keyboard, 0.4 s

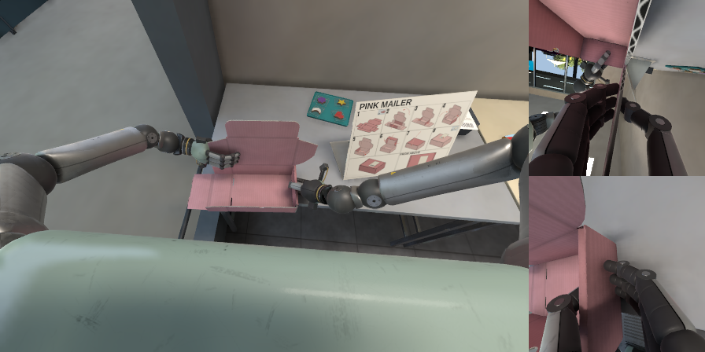R 129 693 325, -35 77 53, 91 42 -2, 7, tips 0 -28 144, 23 -9 143, 0 -4 145, -23 2 146. L -103 596 397, 98 18 -12, 10 14 99, 0, tips 0 8 143, 23 -4 144, 0 -6 147, -23 -8 147. Base. Head 4 62. Camera 726, 0 88 47, 100 0 0

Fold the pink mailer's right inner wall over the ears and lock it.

R> s1 i4 e1 l10 x7 thumb 0 -12 4 index 0 7 2 middle 0 6 4 ring 0 5 3
